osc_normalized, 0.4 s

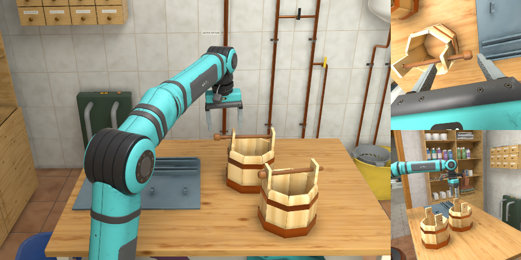R 734 -266 217, 1 -7 -100, -6 100 -7, 88. Camera -486 -275 829, 89 8 -46, 8 -100 -2

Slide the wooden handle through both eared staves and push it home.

[0.008, -0.006, -0.112, 0.000, 0.008, 0.001, -0.59]
